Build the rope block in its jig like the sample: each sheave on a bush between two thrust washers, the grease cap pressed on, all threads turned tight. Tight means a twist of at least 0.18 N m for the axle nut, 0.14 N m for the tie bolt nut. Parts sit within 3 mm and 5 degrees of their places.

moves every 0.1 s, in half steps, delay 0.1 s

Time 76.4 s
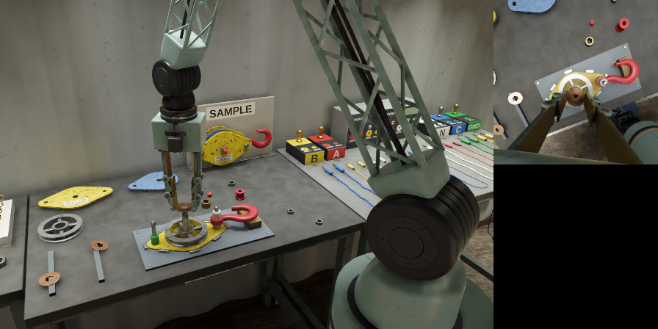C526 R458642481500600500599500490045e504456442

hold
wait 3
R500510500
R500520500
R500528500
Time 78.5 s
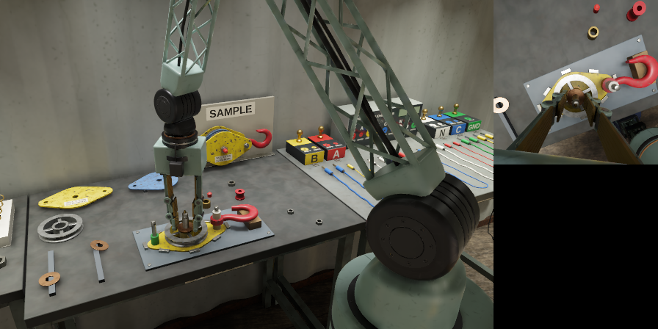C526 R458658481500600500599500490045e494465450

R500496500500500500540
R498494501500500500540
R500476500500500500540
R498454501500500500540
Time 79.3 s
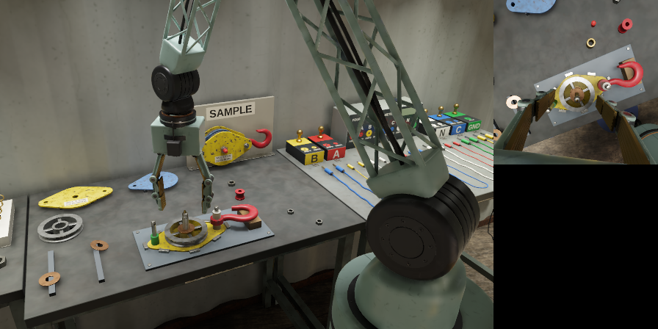C526 R456642487499600501599501487122e503457444

R457488600499518498500
R457498606500516500500
R455506607503516501500
R455510607503518501500
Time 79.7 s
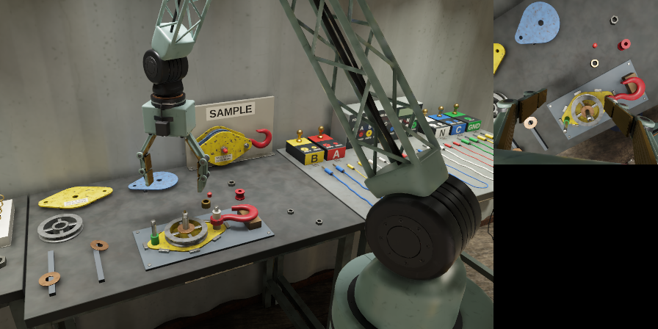C526 R447640508500600499597500475145e500464455

R454512605503518503500
R455512607503518503500
R455512607505516502500
R452514606505514502500
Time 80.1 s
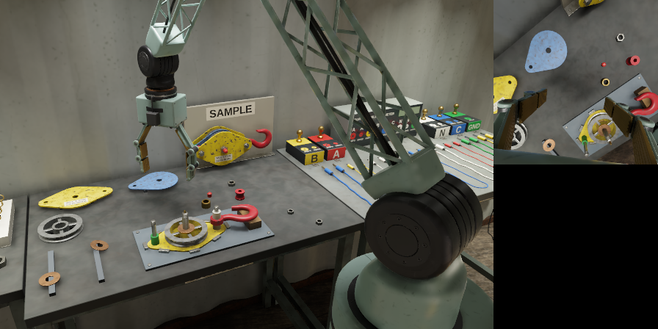C526 R436642532500600499593499462145e494475467

R454520605505514502500
R456526604505516502500
R457538602506520504500
R460550597506520504500
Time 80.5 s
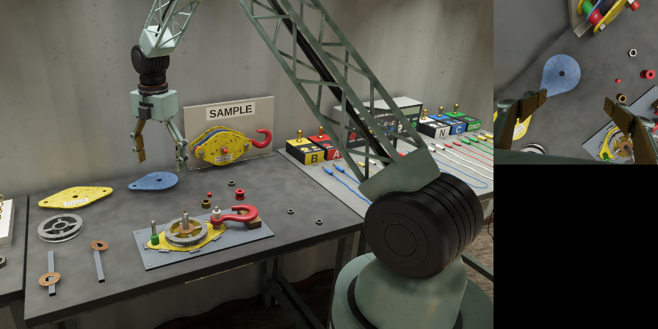C526 R427648553500600499587500451145e489490480

R468562579506516504500
R475570557506510504500
R486560531
R492542514
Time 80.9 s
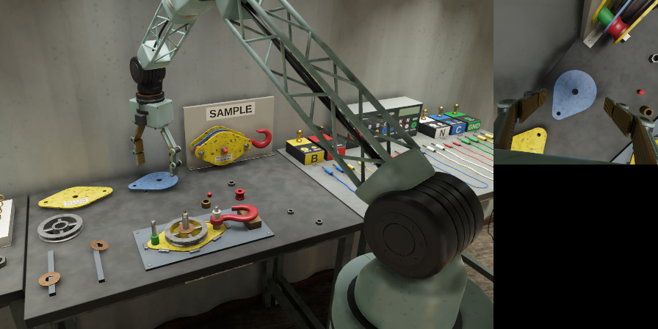C526 R423659563500600500584500445145e484504489

R499520503503500503500
hold
hold
R500500500
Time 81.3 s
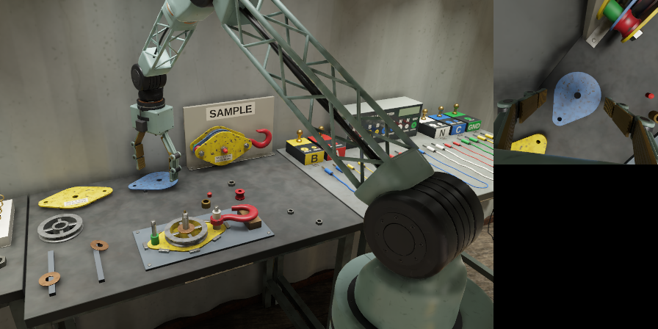C526 R423662563498600501584502445145e483505490

hold
hold
hold
R504510500499500498500
R507522502497500497500
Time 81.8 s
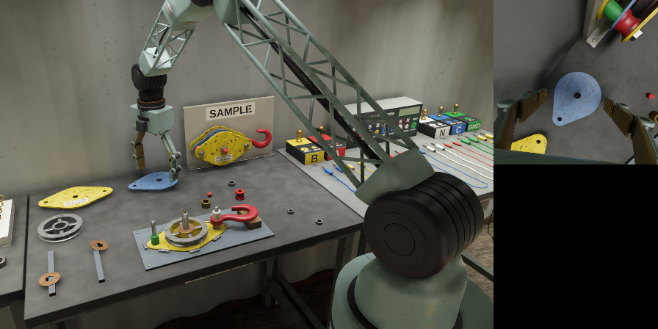C526 R423662563499600501584502445145e483505490

R504530500
R503528501
R502518499
R500514500
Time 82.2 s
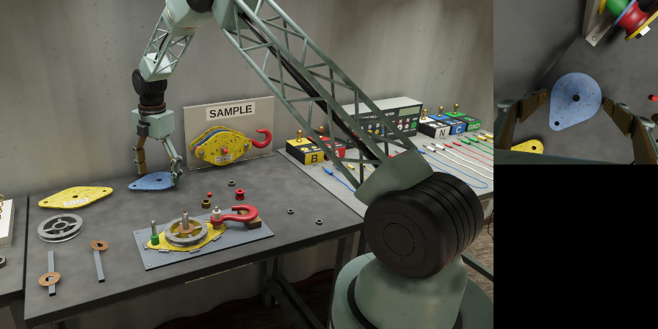C526 R424668563500600500584500445145e482509492

R500506500
R500502500
hold
hold
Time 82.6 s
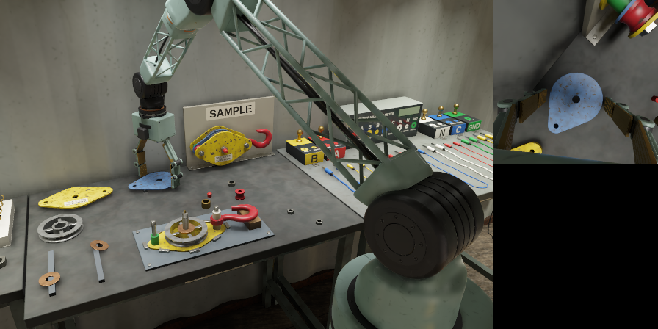C526 R424669563500600500584500445145e482510492

hold
R500500500500500500472
hold
hold
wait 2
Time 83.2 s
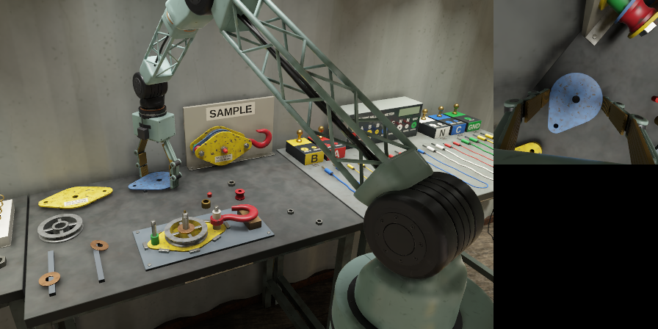C526 R424669563500600500584500445131e482509492

hold
R500488500
R501466497
R507436485
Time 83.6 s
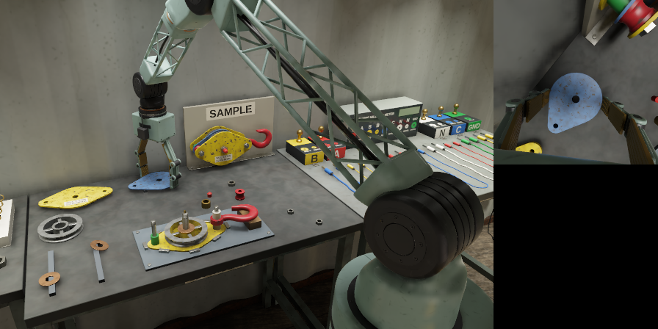C526 R424668563500600500584500445131e483508491

R515408466
R524406444
R531420424499502498500
R536444409497504497500
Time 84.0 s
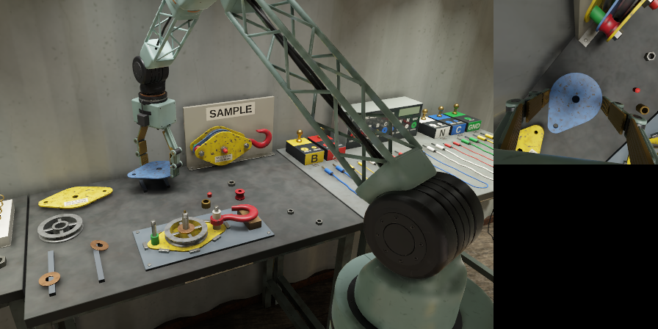C526 R427651555498600502584502445131e489491481

R541458399497504497500
R544470396497504497500
R546482395
R546490395494502496500
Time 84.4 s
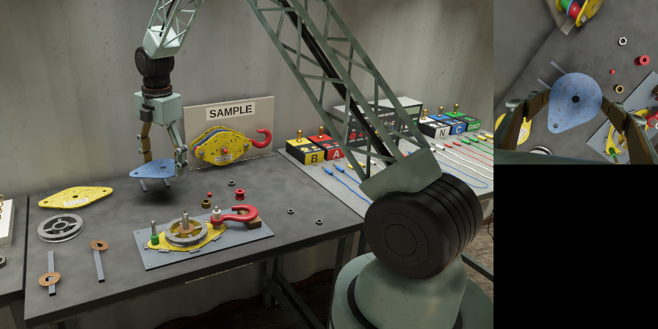C526 R436644534499600503582503443131e495475467

R545494393494502496500
R545496393495504498500
R545496393
R545498393495502498500
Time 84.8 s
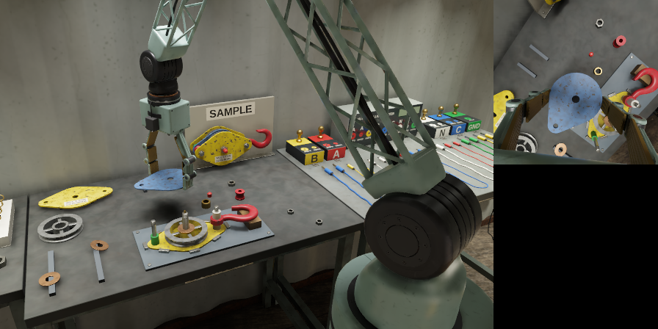C526 R446643510499600502581502441131e499465456

R545498393495502498500
R543498398495502498500
R541500405495502498500
R533504423495502498500
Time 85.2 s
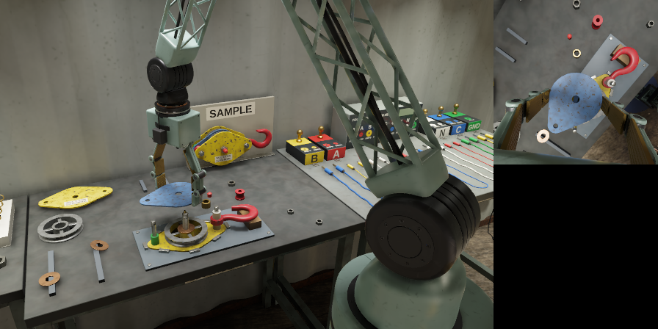C526 R455643489499600502580502440131e502458445

R521508449
R510508475
R503506492
hold
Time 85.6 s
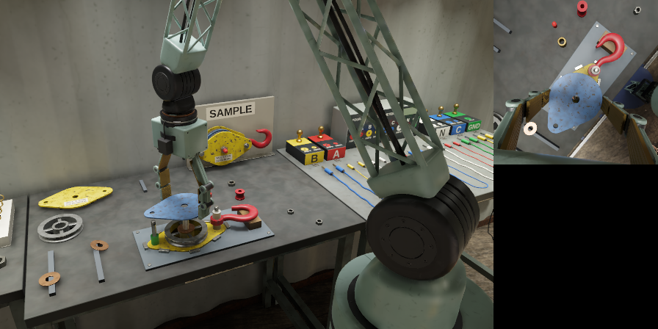C526 R458645482500600501579501439131e502457443

hold
hold
hold
hold
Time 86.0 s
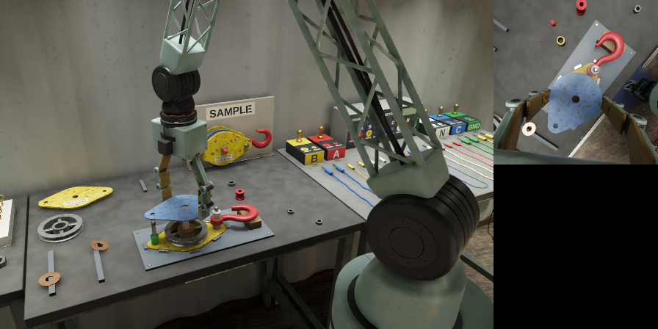C526 R458645482500600500579500439131e502458443

hold
R500506500
R500516500498502501500
R500524500
R500526500
R499530498
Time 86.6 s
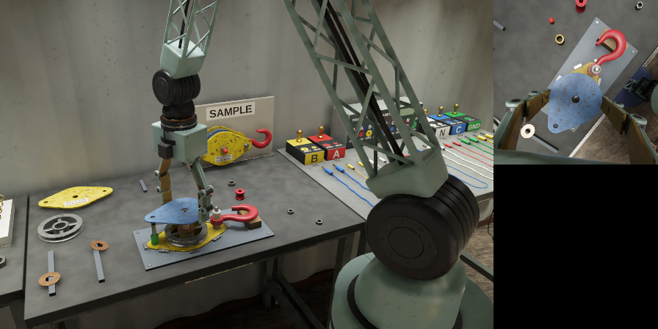C526 R458649482500600499579499438131e499460446

R500538500
R500542500
R500542500
R500530500
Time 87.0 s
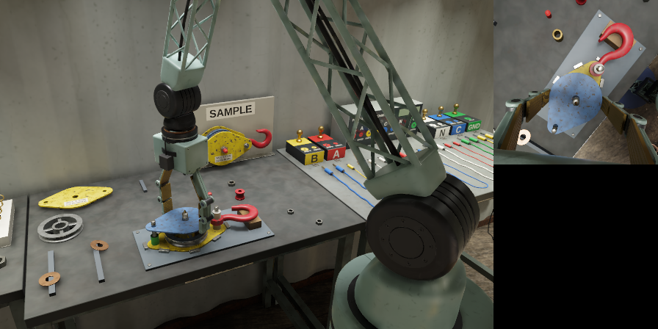C526 R458658482500600499579499438131e494466451

R500516500
R500504500
hold
hold
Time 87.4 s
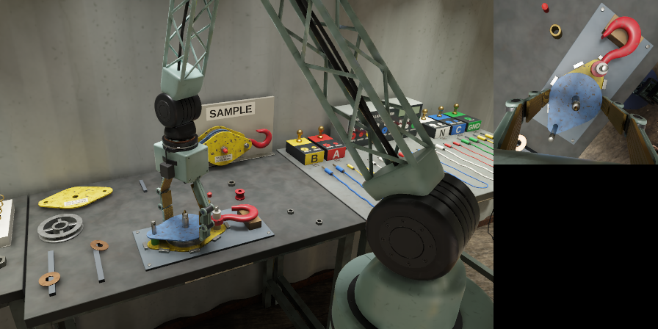C526 R458661482500600500579500438131e492467452

hold
hold
R500502500500500500512
R500500500
hold
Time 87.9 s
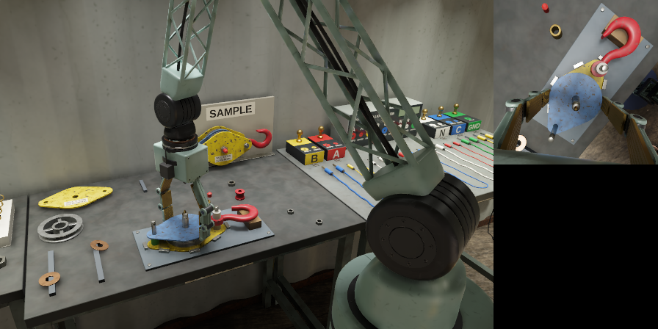C526 R458661482500600500579500439143e492467452

R500494500
R500476500
R501454502
R507432506
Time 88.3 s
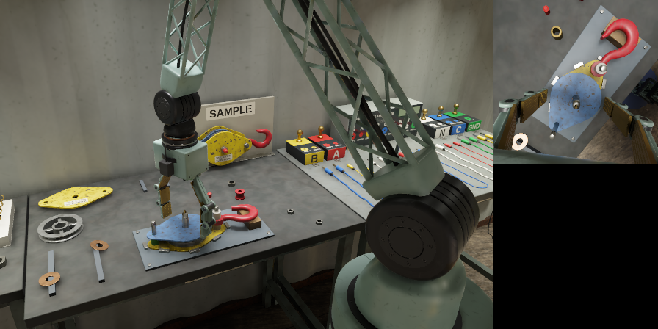C526 R458656482500600500579500438143e495464450

R511424517
R529438542500498500500
R546460570
R558484591
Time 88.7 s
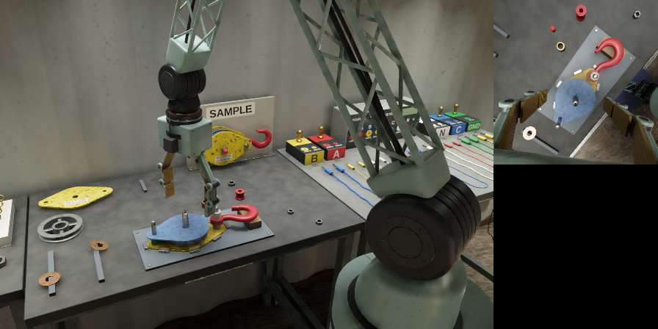C526 R463644490499600500580501439143e507457448

R562498596
R564510595501498497500
R564512595
R564512595
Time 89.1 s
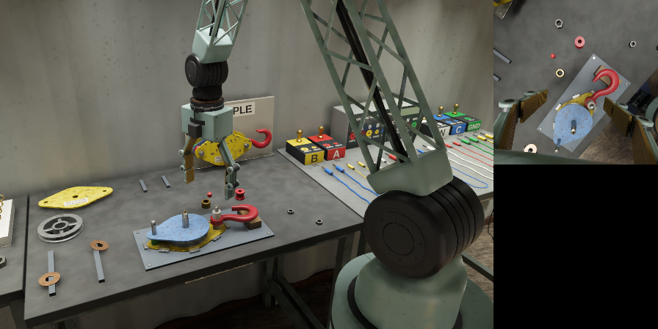C526 R478644512499600498580500440143e515460460

R562516596
R562524594503498497500
R561528592
R555538582
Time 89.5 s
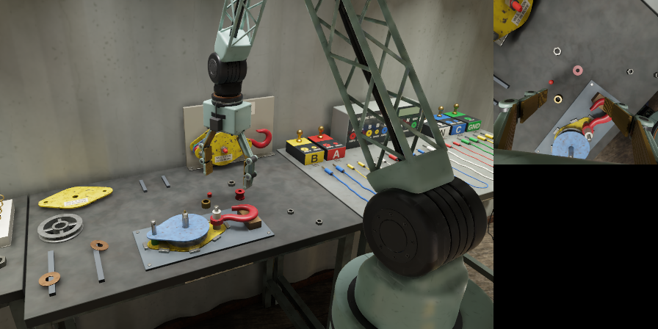C526 R490649531499600498581499441143e521465473

R545546568
R527544543506500498500
R514534520
R504518505
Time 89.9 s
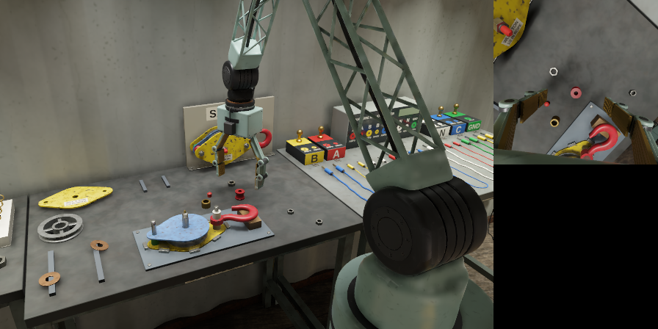C526 R495656539500600499581500441143e523472482

hold
hold
hold
hold
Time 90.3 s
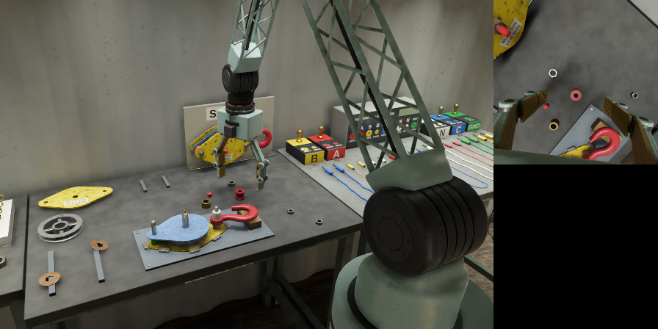C526 R495657539500600500581500441143e523472482

hold
hold
R500516500500500500460
R500532500500500500460
R500542500500500500460
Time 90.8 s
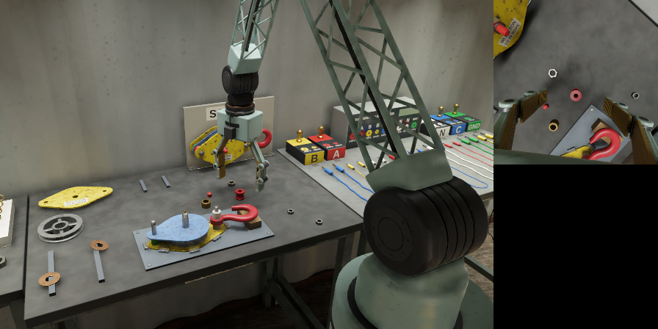C526 R495660539500600500581500441140e522474484

R502540499500500500460
R502532499500500500460
R500524500500500500460
R500510500501500502460
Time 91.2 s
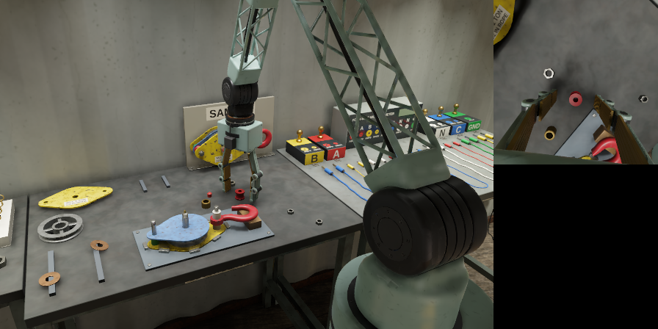C526 R496667539501600500581499441084e520479488

R500502500501500502462
hold
hold
hold
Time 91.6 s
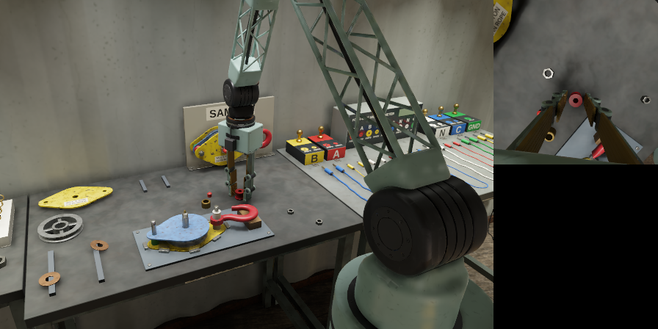C526 R496667539500600500581500441046e520479489

R500500500500500500472
hold
hold
hold
